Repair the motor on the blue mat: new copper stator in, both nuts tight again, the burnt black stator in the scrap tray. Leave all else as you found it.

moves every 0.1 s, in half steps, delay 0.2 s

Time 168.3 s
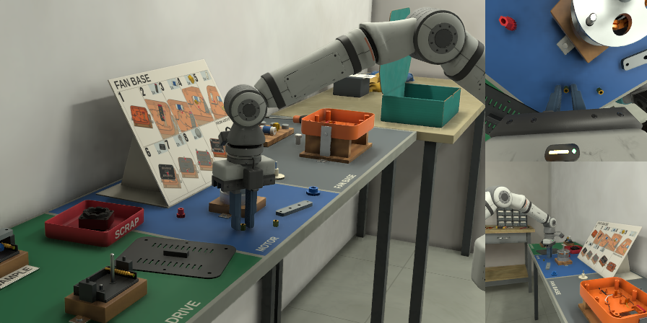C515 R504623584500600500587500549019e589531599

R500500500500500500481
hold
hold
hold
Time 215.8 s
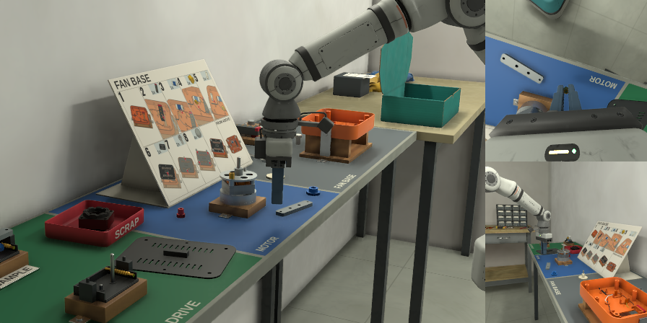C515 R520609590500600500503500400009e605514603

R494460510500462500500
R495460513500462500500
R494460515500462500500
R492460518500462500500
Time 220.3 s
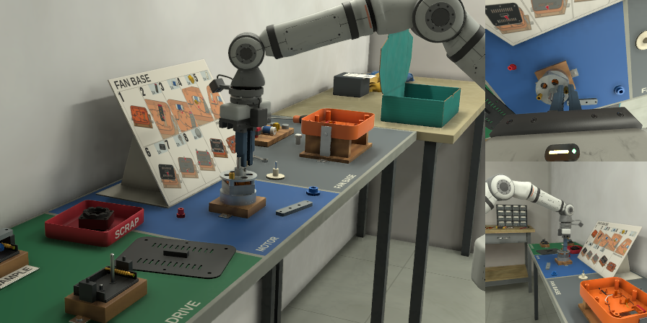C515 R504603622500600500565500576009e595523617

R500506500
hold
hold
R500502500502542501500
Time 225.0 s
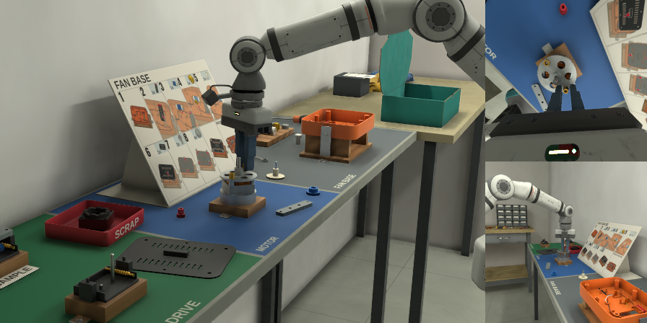C515 R504604621499600500424500565016e595522617

R500500500500386500500
R500500500500384500500
R500498500500384500500
R500500500500384500500
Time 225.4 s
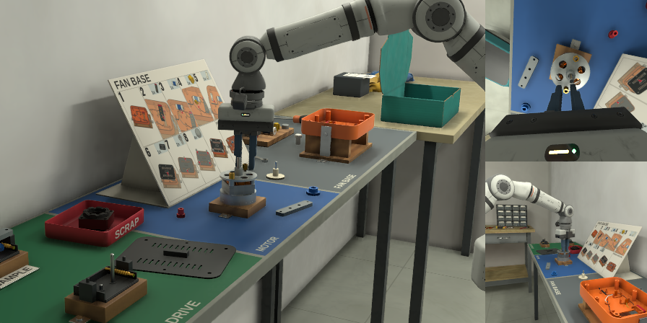C515 R504604621500600500401500487016e595522617

R500500500500384500500
R500500500500384500500
R502498501500386500500
R502498501500386500500
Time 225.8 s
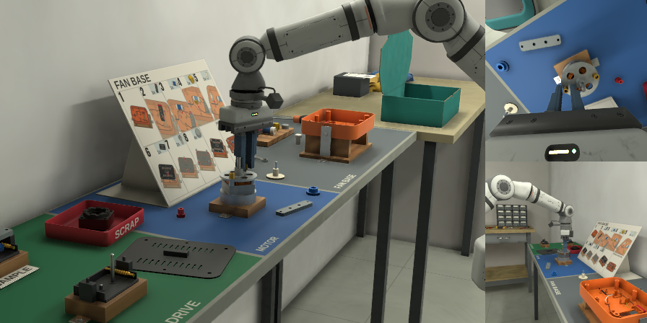C515 R504604621500600500444500417016e595523617

R500498500500384500500
R500500500500384500500
R500500500500384500500
R500500500500384500500
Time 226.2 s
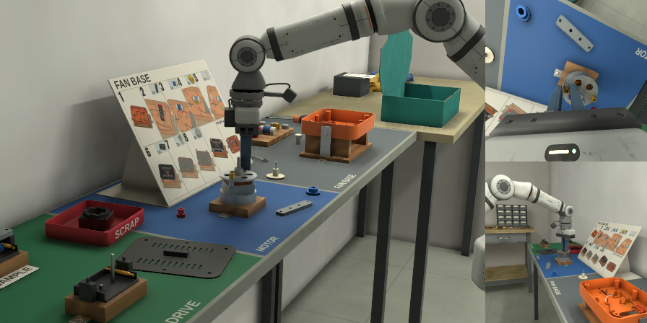C515 R504604622500600500524500403016e595523617

R500500500500386500500
R501500498500386500500
R501498498500384500500
R500498500500384500500
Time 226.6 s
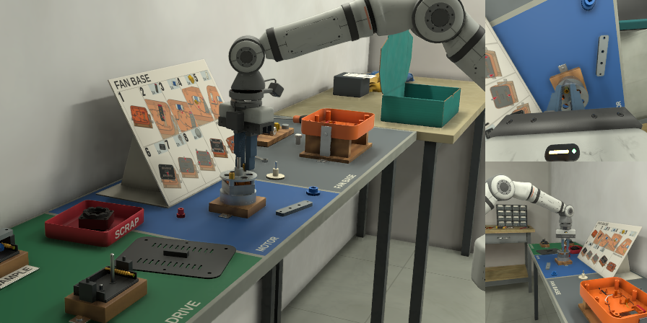C515 R504604622500600500588500452016e595523617

R500500500500384500500
R500500500500388500500
R500500500499408502500
R500498500499432502500
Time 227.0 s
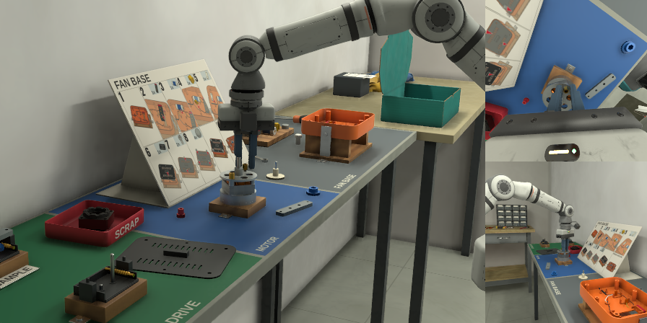C515 R504604621500600500594500533016e595523617

R500498500500462500500
hold
hold
R502500501500502500485
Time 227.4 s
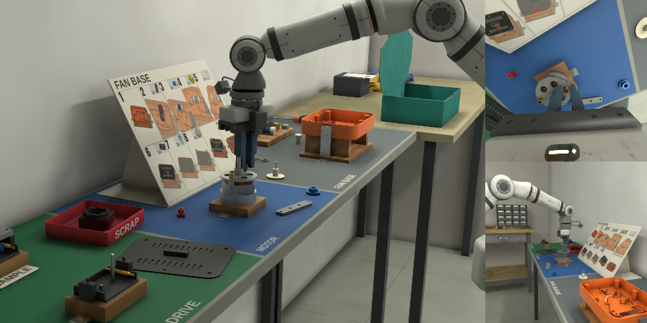C515 R504604621500600500572500569016e595523617

hold
R500500500500500500500
hold
hold
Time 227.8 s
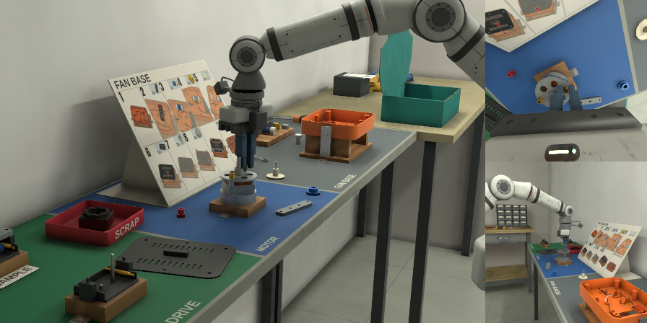C515 R504604621500600500573500569009e595523617

hold
R500500500500546500500
R500500500500594500500
R500500500500614500500
R500500500500614500500
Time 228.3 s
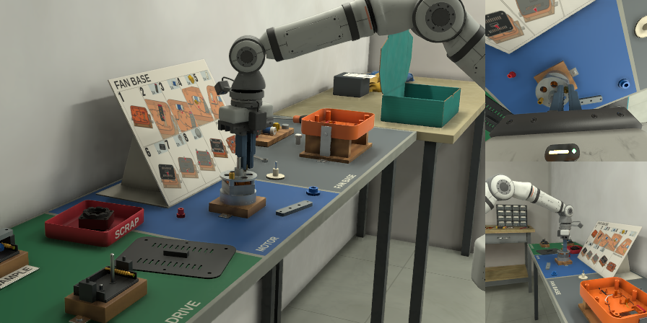C515 R504604621500600500586500551009e595523617

R500500500500616500500
R500500500500616500500
R500500500500614500500
R500500500500614500500
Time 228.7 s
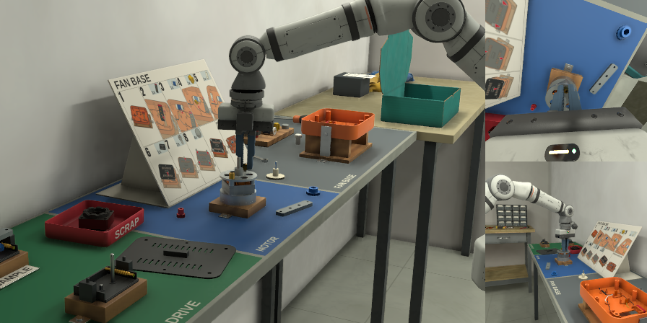C515 R504604621500600500596500471009e595523617

R500500500501616498500
R500500500501616498500
R500500500500616500500
R500500500500616500500
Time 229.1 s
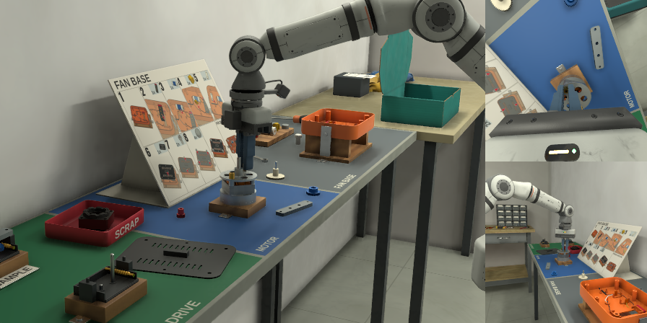C515 R504604621500600500542500409009e595523617

R500500500501616498500
R500500500501614498500
R500500500500614500500
R500500500500616500500
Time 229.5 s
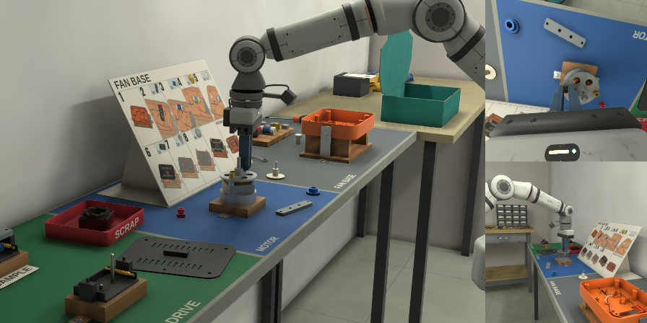C515 R504604621500600500461500408009e595523617

R500500500501616498500
R500500500500616500500
R500500500500616500500
R500500500500616500500
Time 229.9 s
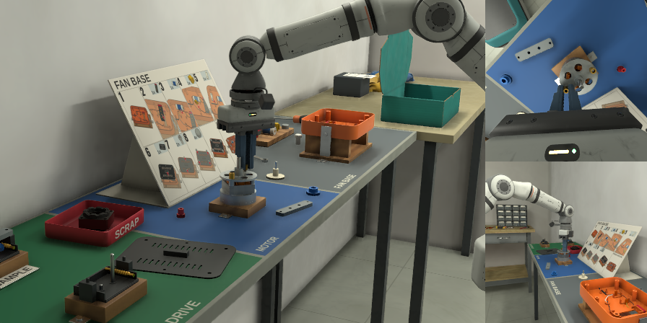C515 R504604621500600500406500467009e595522617

R500500500500614500500
R500500500500614500500
R500500500500616500500
R500500500500612500500
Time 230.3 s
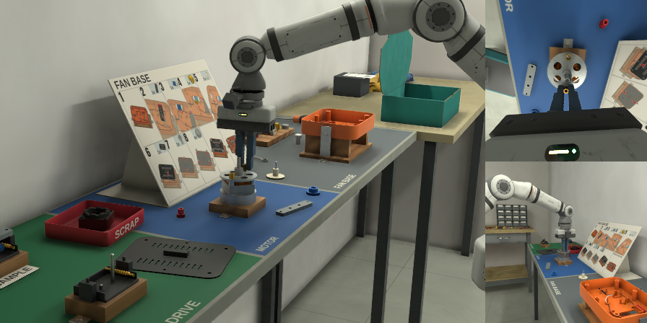C515 R504604621500600500412500548009e595522617

R500500500500592500500
R500500500500568500510
R500500500500538500507
hold
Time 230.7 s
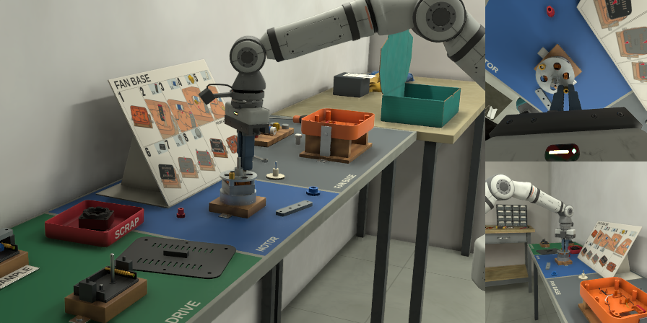C515 R504604621499600500466500594009e595522617

hold
R500498500500492500500
R500498500500454500500
R500500500500412500500
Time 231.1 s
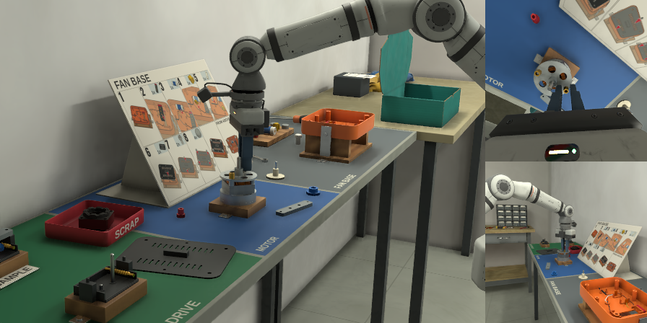C515 R504604621499600500476500597016e595522617

R500500500500390500500
R500500500500384500500
R502500501500384500500
R502500501500384500500
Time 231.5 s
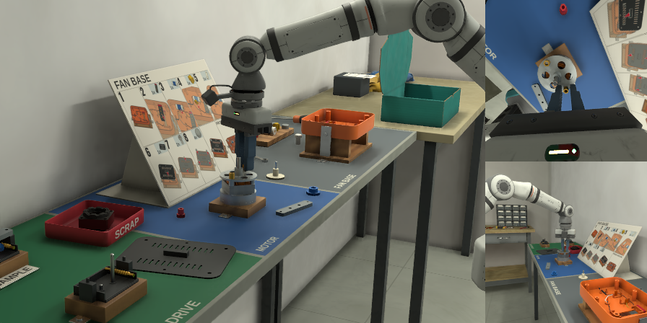C515 R504604621500600500424500565016e595522617

R500498500500384500500
R500498500500386500500
R501500498500386500500
R501500498500384500500
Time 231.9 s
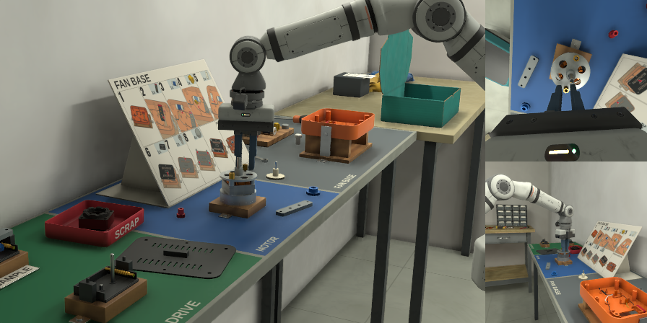C515 R504604622500600500401500487016e595522617

R500500500500384500500
R500500500501384498500
R500500500501384498500
R500500500500384500500
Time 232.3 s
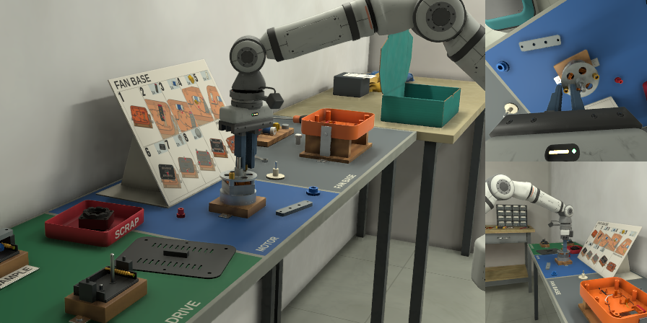C515 R504604621500600500443500418016e595523617

R500498500500386500500
R500498500500386500500
R500500500500384500500
R502500501498384499500
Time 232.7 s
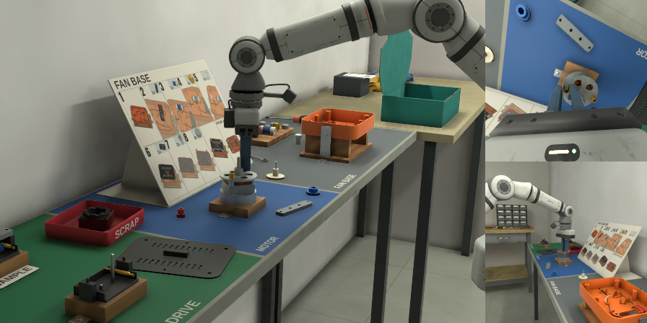C515 R504604621500600500523500403016e595523617

R500500500500384500500
R500500500500386500500
R500498500500386500500
R500498500500384500500
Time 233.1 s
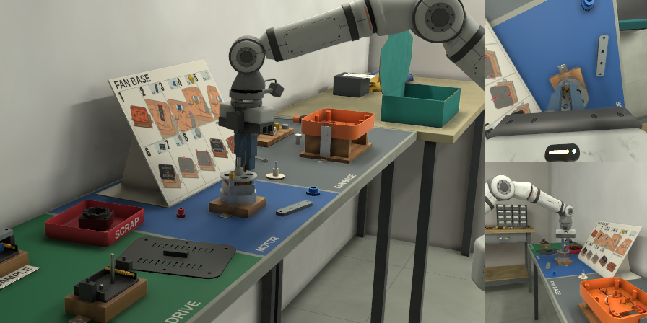C515 R504604621500600500588500452016e595523617

R500500500500384500500
R501500498500388500500
R500500500500408500500
R500500500500432500500
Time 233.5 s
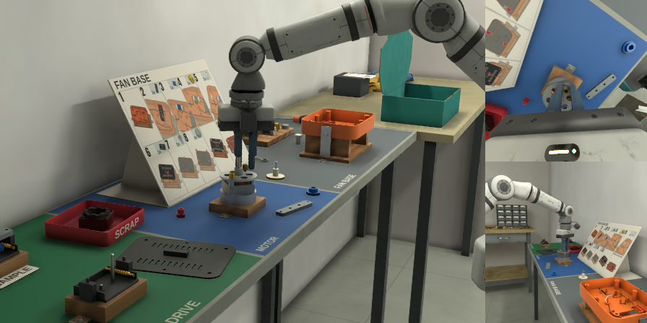C515 R504604621500600500591500542016e595523617

R500500500500462500500
hold
hold
R500498500500500500485
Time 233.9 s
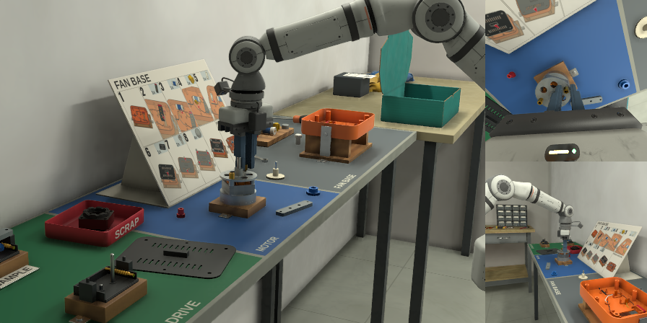C515 R504604621500600501573500569016e595523617

hold
hold
hold
hold
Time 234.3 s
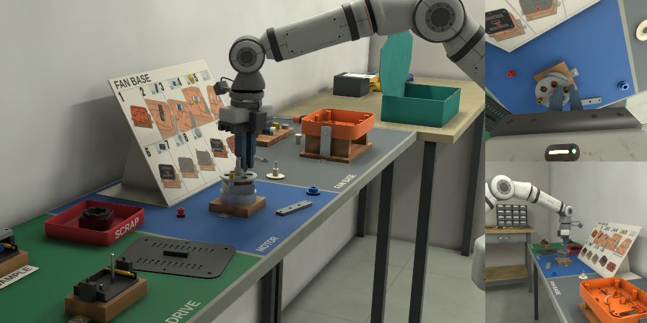C515 R504604621500600501572500569009e595523617

hold
R500500500500548500500
R500500500500594500500
R500500500499614502500
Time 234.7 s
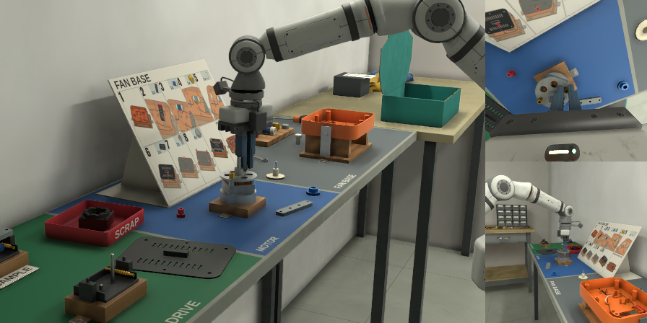C515 R504604621500600501580499559009e595523617

R500500500500614500500
R500500500500616500500
R500500500500616500500
R500500500500614500500
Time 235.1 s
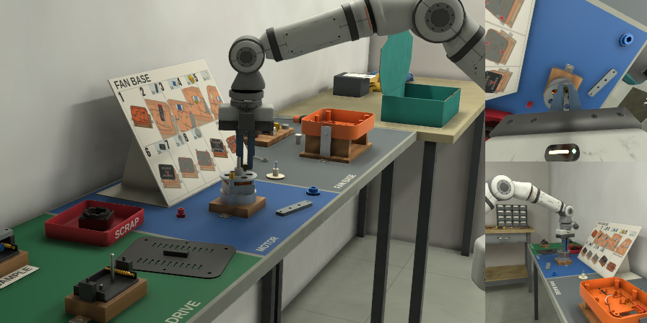C515 R504604622500600500598500481009e595523617

R500500500502614501500
R500500500500616500500
R500500500500616500500
R500500500503616499500
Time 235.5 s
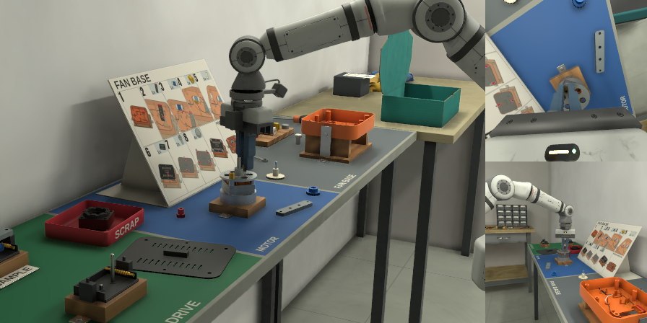C515 R505604621500600500552500414009e595523617

R500500500501616498500
R500500500500616500500
R500500500500614500500
R500500500501614498500
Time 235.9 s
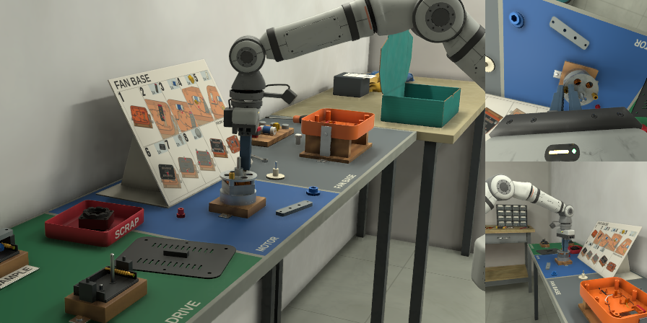C515 R505604621500600500470499404009e595522617

R499500502501616498500
R499500502501616498500
R499500502501616498500
R499500502501616498500
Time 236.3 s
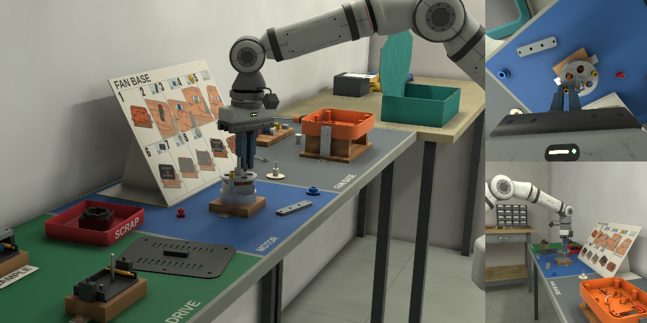C515 R504604621500600500409500458009e595523617

R499500502500614500500
R499500502500614500500
R500500500500616500500
R502500501500616500500
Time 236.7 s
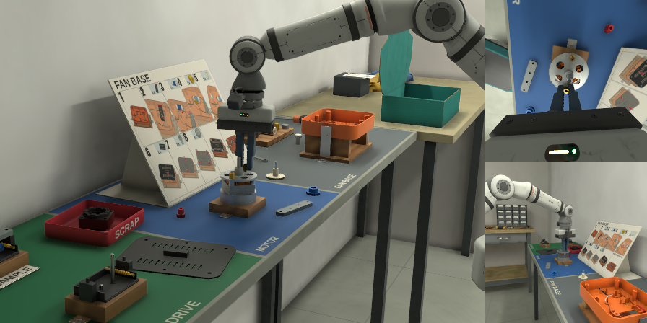C515 R504604621500600500408500538009e595523617

R502500501500612500500
R502500501500592500500
R502500501500568500510
R502500501500538500507
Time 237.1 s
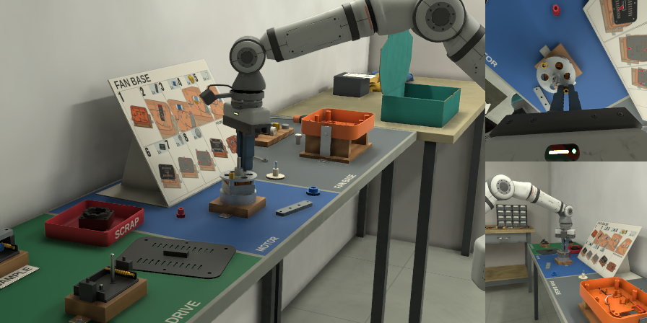C515 R504604621500600500461500592009e595522617

hold
R500500500500502500500
R500500500500492500500
R500500500500454500500
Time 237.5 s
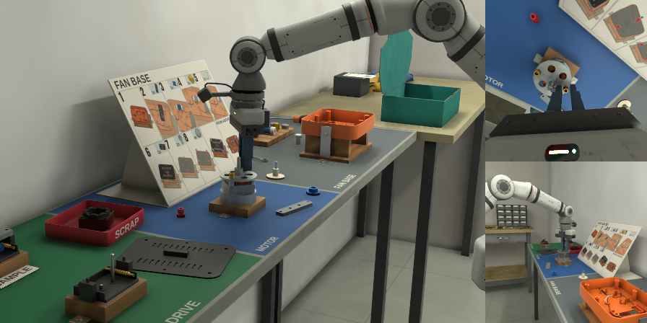C515 R504604622500600500477500597016e595522617

R500500500500412500500
R500500500500388500500
R501500498500384500500
R501498498500384500500
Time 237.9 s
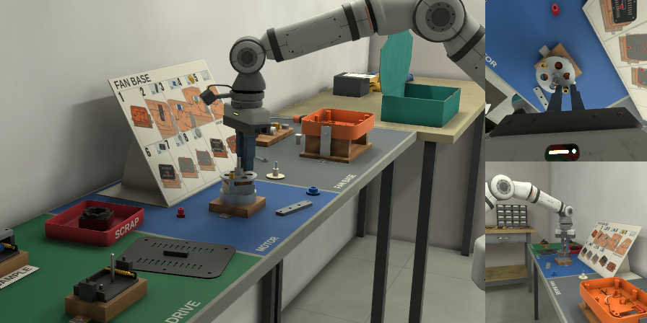C515 R504604622500600500431500573016e595522617

R500498500500384500500
R500500500500384500500
R500500500498386499500
R500500500500386500500
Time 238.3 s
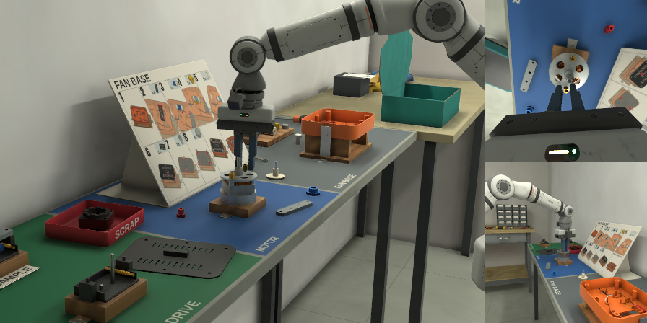C515 R504604621500600500400500497016e595522617

R500500500500384500500
R500498500500384500500
R500500500500384500500
R502500501500386500500
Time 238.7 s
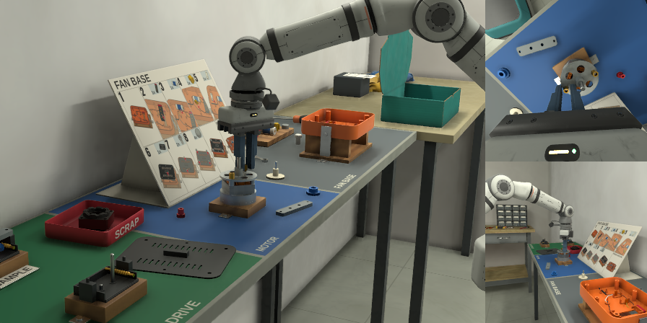C515 R504604621500600500443500418016e595523617

R502500501500386500500
R500498500500384500500
R500500500500384500500
R500500500500384500500
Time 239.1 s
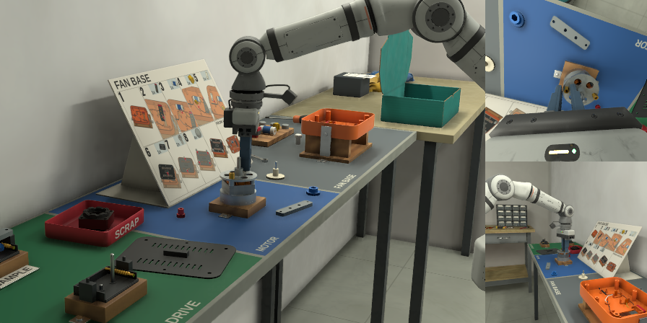C515 R504604622500600500513500401016e595523617

R500500500500384500500
R500500500500384500500
R501498498500386500500
R501498498500386500500
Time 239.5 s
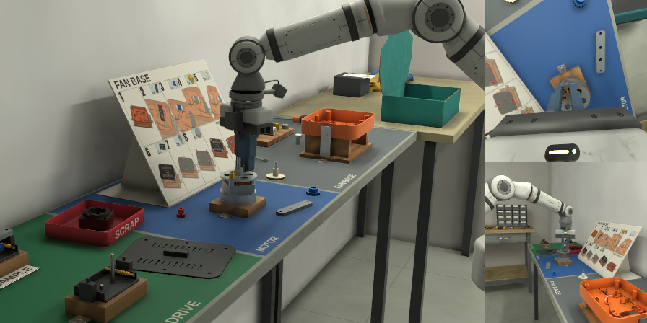C515 R504604622500600500582500443016e595523617

R500498500500384500500
R500500500500384500500
R500500500500388500500
R500500500500408500500
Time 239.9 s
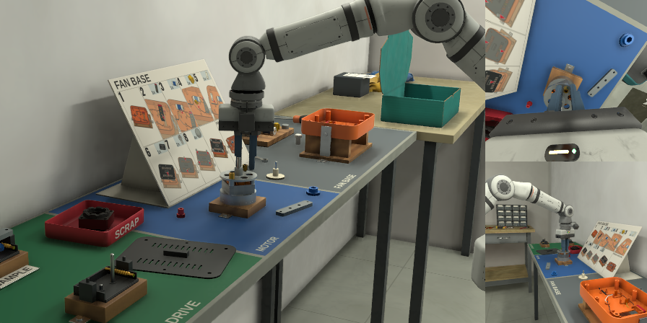C515 R504604621500600500597500523016e595523617

R500500500500432500500
R500500500499462502500
hold
hold
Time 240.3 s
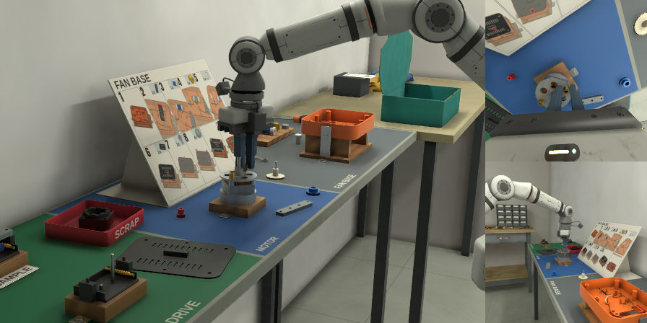C515 R504604621499600500573500569016e595523617

R500500500501500498484
hold
hold
hold
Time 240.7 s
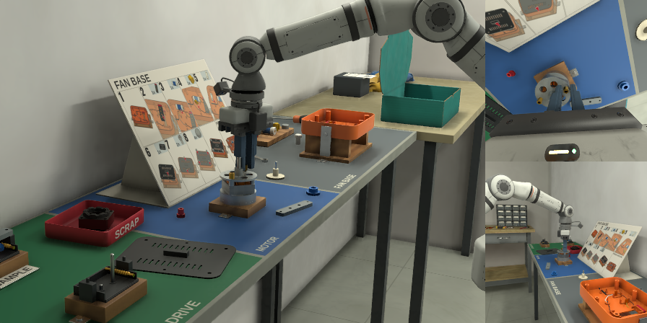C515 R504604621500600501572500569010e595523617

hold
hold
R500500500499548502500
R500500500499594502500
R500500500500614500500
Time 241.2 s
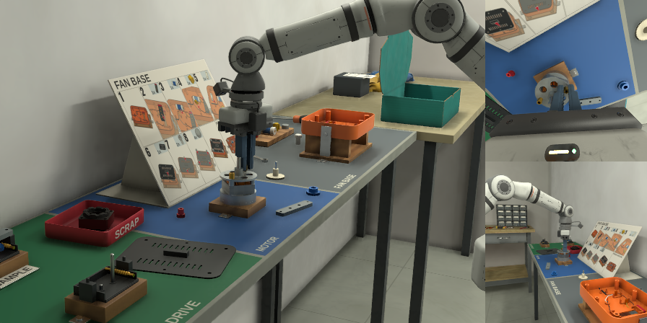C515 R504604621500600500580500559009e595523617

R500500500500614500500
R500500500500616500500
R500500500500616500500
R500500500500616500500
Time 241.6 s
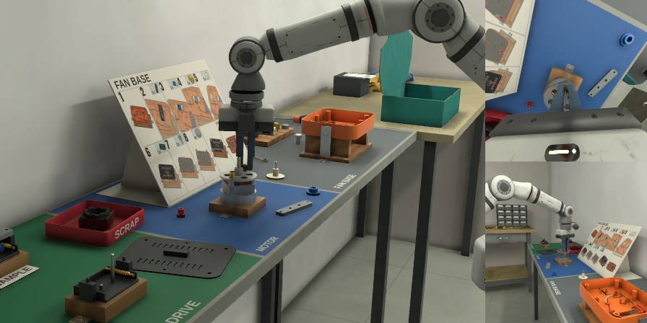C515 R504604622500600500598500481009e595523617

R500500500502614501500
R500500500502614501500
R500500500500616500500
R500500500501616498500
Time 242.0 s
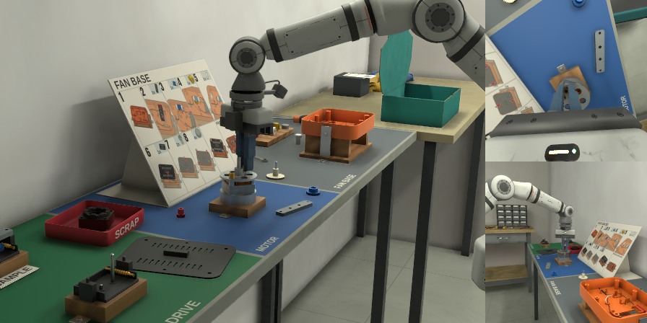C515 R505604621500600500552500414009e595523617

R500500500501616498500
R500500500501616498500
R500500500501616498500
R500500500501614498500
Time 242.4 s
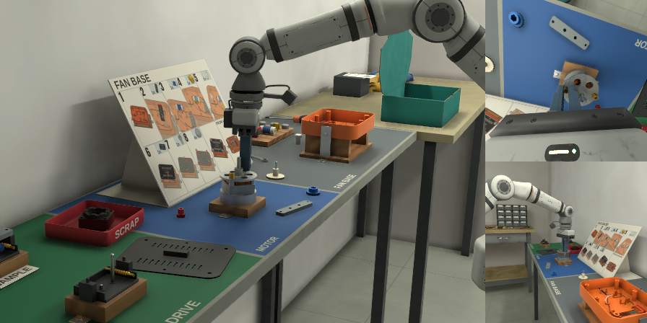C515 R505604621500600500470500404009e595523617

R500500500501614498500
R499500502501616498500
R499500502500616500500
R499500502500616500500
